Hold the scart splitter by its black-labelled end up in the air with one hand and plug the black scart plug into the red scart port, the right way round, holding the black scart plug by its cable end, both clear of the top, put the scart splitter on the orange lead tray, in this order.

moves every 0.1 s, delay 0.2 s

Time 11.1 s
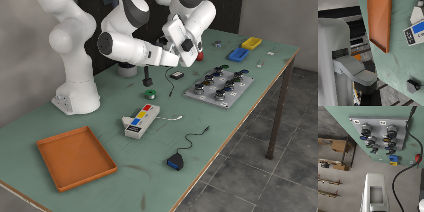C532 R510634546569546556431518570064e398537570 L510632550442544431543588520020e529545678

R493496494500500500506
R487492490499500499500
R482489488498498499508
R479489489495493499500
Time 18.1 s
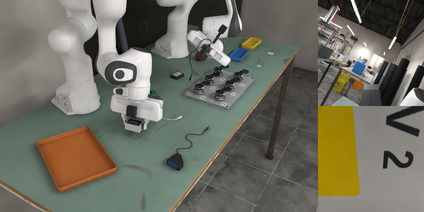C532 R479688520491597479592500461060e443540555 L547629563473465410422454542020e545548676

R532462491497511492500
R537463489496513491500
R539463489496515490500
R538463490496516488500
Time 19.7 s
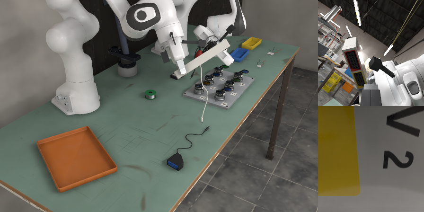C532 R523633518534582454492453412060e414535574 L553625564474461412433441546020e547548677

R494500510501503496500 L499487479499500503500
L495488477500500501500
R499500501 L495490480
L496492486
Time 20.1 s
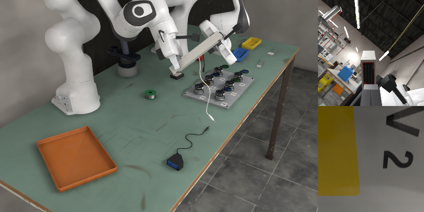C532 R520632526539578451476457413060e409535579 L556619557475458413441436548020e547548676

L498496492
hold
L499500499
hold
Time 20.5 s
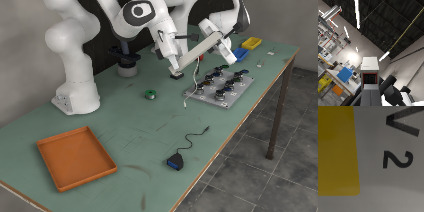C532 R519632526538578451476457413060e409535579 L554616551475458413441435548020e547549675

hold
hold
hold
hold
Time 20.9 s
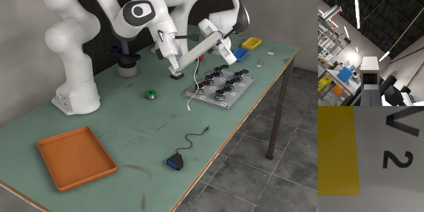C532 R519632526538578451476457413060e409535579 L554616550475458413441435548020e547549675

hold
hold
L500500500500500501500
hold
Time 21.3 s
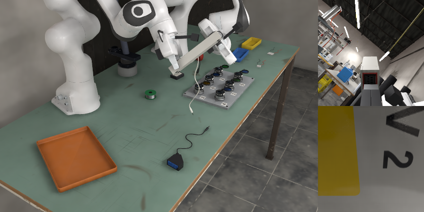C532 R519632526538578451476457413060e409535579 L554616551475458413441435548020e547549675

hold
hold
hold
hold
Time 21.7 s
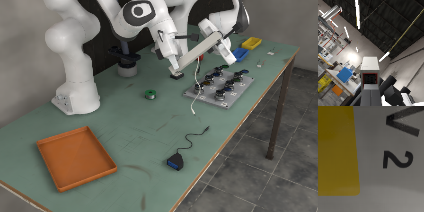C532 R519632526538578451476457413060e409535579 L554616551476458413441435548020e547549675

hold
hold
hold
hold
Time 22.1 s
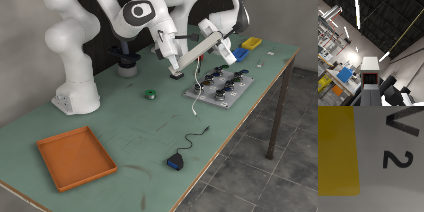C532 R519632526538578451476457413060e409535579 L554616551476458413441435548020e547549675

hold
hold
hold
hold
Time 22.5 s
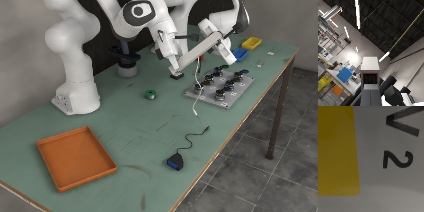C532 R519632526538578451476457413060e409535579 L554616551476458413441435548020e547549675

hold
hold
hold
L499498496
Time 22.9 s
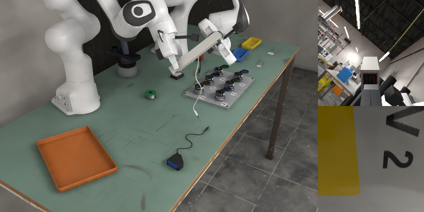C532 R519632526538578451476457413060e409535579 L554616551476458413441435548020e547549675

L499496492
L498495490501499501500
L498495490
L497496492500500500500
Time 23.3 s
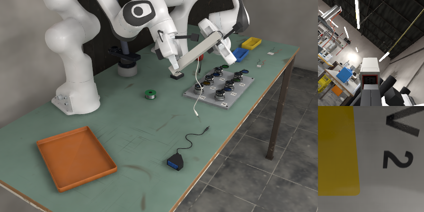C532 R519632526538578451476457413060e409535579 L554615549476458413441435548020e547549674

L499498495
R500500501500499500500 L499498496
R501500501499499500500 L499498496
R501500502498498501500 L499498496498502500500
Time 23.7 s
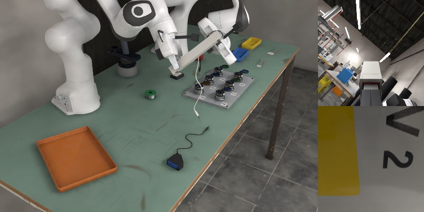C532 R519632526538578451476457413060e409535579 L553614545476458412441434547020e546550673

R501500503497497502500 L499498496497503499500
R501501503497496502500 L498497496501499500500
R501501504496495503500 L497496496505495501500
R500501504495493504500 L497496496500499500500
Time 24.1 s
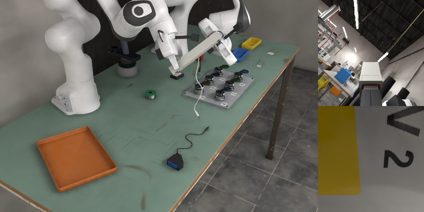C532 R520632526538578451476457413060e409535579 L553613544474457414442435550020e547551672

R500501503495493505500 L498498496494505499500
R501501503495493505500 L498498497499501500500
R501501504494493504500 L496495498506495500500
R500501504494492504500 L496494497501499499500
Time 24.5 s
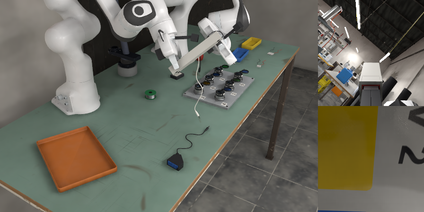C532 R519633525538578450480454414061e409535579 L553613544475457413442435549020e547551672

R500502504494492505500 L499498495493505499500
R501502504494493506500 L499498496498502500500
R501501504494493505500 L496495498505495501500
L495494497501499500500
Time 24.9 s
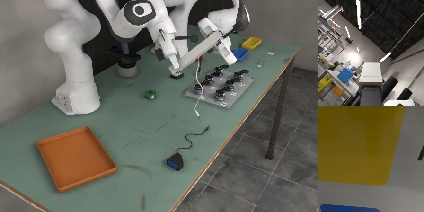C532 R519633526538576448485450415063e409535580 L553613543475457413442435549020e547551672

L497498495494505499500
L498498496498502500500
R501501505497495503500 L495495497505496500500
L495494496501499499500
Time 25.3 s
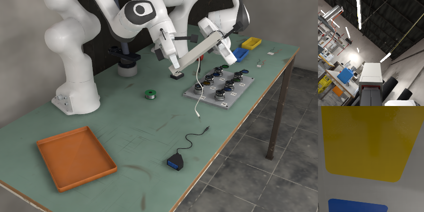C532 R519633525538576447488447416063e409535580 L553613543475457413442435549020e547551672

L498498495494505499500e503508489
L498498496498501500500
L495495498505495500500
L495494497501499499500
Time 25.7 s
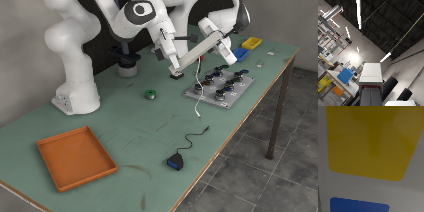C532 R519633526538576447489447416064e409535580 L553613543475457413442435549020e547551672

L498498495494505499500
L498499496498502500500
R502501504 L495495498505495500500
L495495497501499499500
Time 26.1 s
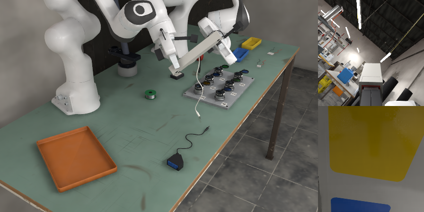C532 R519633526538576447489447416064e409535580 L553613543475457413442435549020e546551672

L498498495494505499500
L498499496498502500500
L495495498505496500500
L495495497501499500500
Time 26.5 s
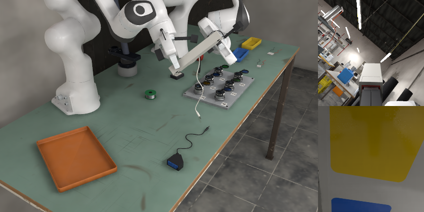C532 R519633525538576447489447416064e409535580 L553613543476457413442435548020e546551671

L497498495494505499500
L498499496498502500500
L495495498505496500500
R501500504 L495495498501499499500
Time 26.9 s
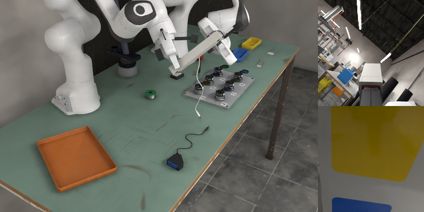C532 R519633525538576447489447416064e409535580 L553613543476457413442435548020e547551671

L498498496493506499500
L498500496495504500500
L496496497501499500500
L495494497503498500500
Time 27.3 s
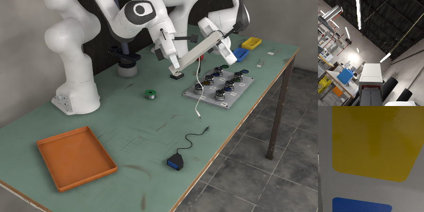C532 R519633526538576447489447416064e409535580 L553613543475457413442435549020e547551671

L496496497
L496497497500500500500
L496497497
hold
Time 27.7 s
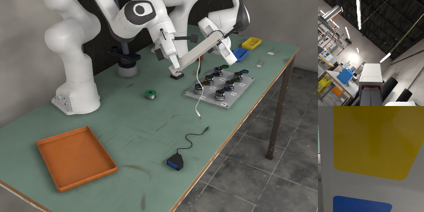C532 R519633526539576448489447416064e409535580 L553612543477458412442434547020e546551672

R501501503496496504500 L497497497498501499500
R501501503495495504500 L497498496496504499500
R501502504495494505500 L497497496498503499500
L496495498505496500500
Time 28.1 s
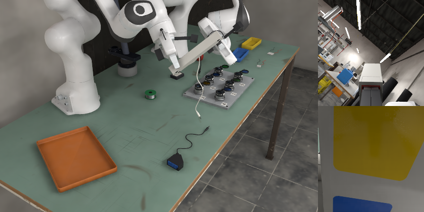C532 R519633526538576447489447416064e409535580 L553612543477458412441434547020e546551672

L495494498
L497496496497502499500
L498499495494505499500
R501501504 L496496497502498500500
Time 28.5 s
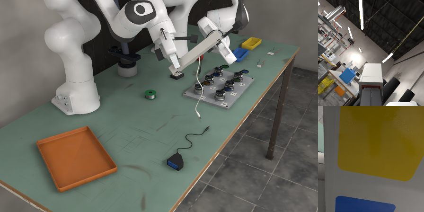C532 R519633526538575447491446416065e409535580 L552612543478460411440433544020e545550673

hold
R501501504497495503500 L497496496497502499500
hold
R502501504 L497497498502498500500
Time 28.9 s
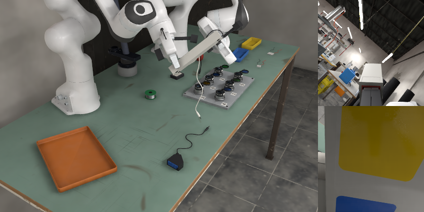C532 R519633526538575447491446416065e409535580 L552612543478460411440433544020e545550673

L495494498504496500500
L497496496497503499500
L498499496493506499500
L497498497498502500500
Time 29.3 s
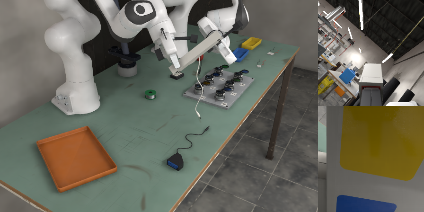C532 R519633526539575447492446416065e409535580 L553612543479460411440433544020e545550673

L495496498503498500500
hold
hold
hold
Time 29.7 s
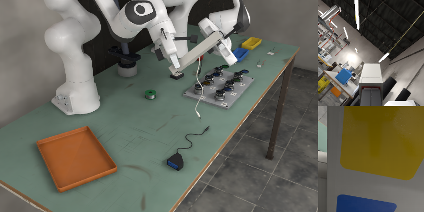C532 R519633526539575447492445417065e409535580 L553612543476458412441434547020e546551672

hold
hold
hold
hold
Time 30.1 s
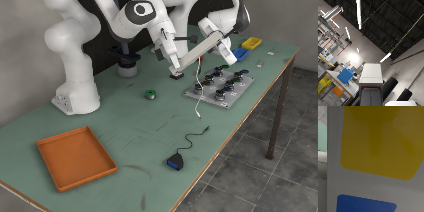C532 R519633526539575447492445417065e409535580 L553613543477458412441434547020e546551672

R501501503496495504500 L497497496497503499500
R501501503495494504500 L497497496495504499500
L496496497501499500500
R501501505496495504500 L495494498507494501500
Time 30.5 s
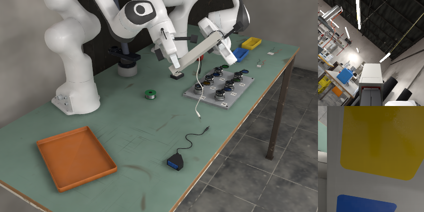C532 R519633525538575447492445417065e409535580 L553613543475457413442435548020e547551672

L496494497501499500500
L498498496494505499500
L498498496498501500500
L496494497505495500500
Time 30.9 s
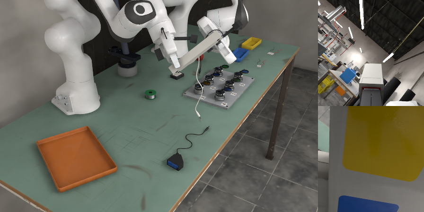C532 R518633525538575446493444417065e409535580 L552612543477460411441433545020e546550673

L496494497501499499500
L498498496494505499500
L498499497498502500500
L496495498505495500500
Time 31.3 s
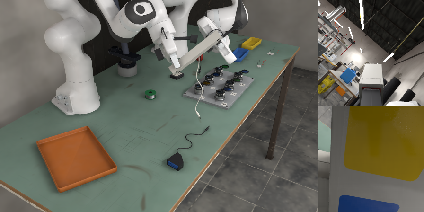C532 R519633525539575446494444417066e409535580 L552612543478460411440434545020e546550673

L496494497501499500500
L498498496493506499500
L499499496495504499500
L497496498501499500500
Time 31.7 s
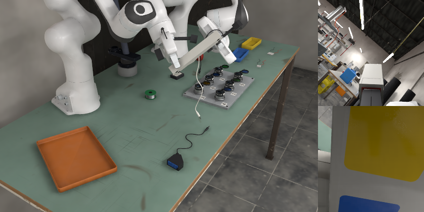C532 R519633526539575446494444417066e409535580 L552612543478460411441433545020e546550673

R501501503 L495495498503497500500
hold
L497497497
hold
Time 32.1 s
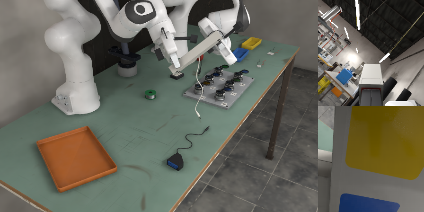C532 R519633526539575446494444417066e409535580 L553612543477458412441434547020e547551672

hold
hold
L498497496497503500500
L498497496496504499500
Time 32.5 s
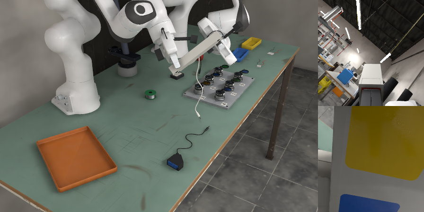C532 R519633526538575446494444417066e409535580 L553613543477458412441434547020e547551672

L497496497501499500500
L495494498507494501500
L496495497502499500500e493497501
L499498496494505499500
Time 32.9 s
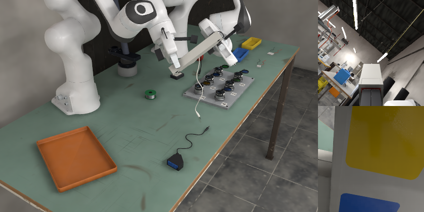C532 R519633526538575446494444418066e409535580 L553613542476457413442435549020e547551672

L498498497498502500500
L496495498506495500500
R501500502498497502500 L496495499504497500500
R501500502499499501500 L498499500498502500500
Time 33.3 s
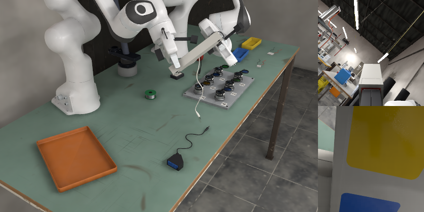C532 R519633526538575446494444418066e409535580 L553613542476457413442434548020e546551671

R501500501500501500500 L499501500497503500500
R501498500503503498500 L499500501
R501498499505504497500
R500499499505505496490 L500500502
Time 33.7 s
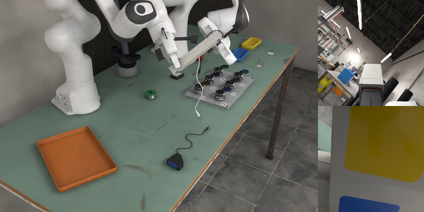C532 R519633526538575446493444417066e409535580 L552612543477459412441434546020e546550672

R499500499505506496490
R499500499505507496490
R500500499506506496490
R500499499505505496490
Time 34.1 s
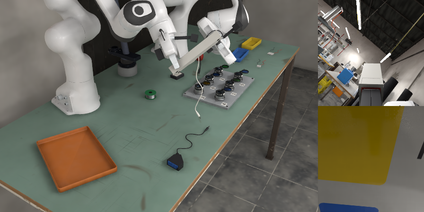C532 R519633526539577449484452414061e409535580 L552612543477458412441434547020e546550672

R500499499503504497490
R500499499502502498490
R500499498502502499500
hold
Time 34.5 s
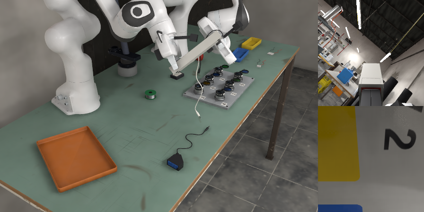C532 R519633526539578451476457413060e409535580 L552612543476459412441434547020e546550673

hold
hold
R500500499501502499500
L500501501
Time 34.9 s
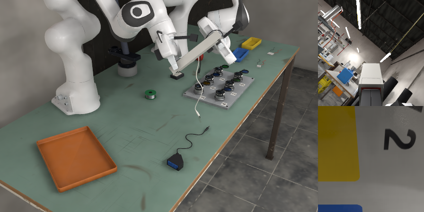C532 R519633526539578451477457413060e409535579 L552612543476459412441434547020e546550673

R500500500501501500500
L500500500500500500528
hold
hold
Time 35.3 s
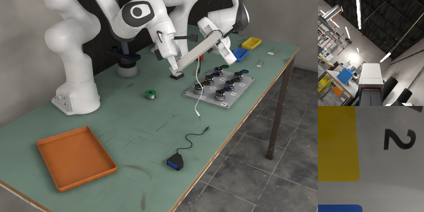C532 R519633526539578452477457413060e409535580 L552612543477459412441434547020e546550673

hold
hold
hold
L500501501
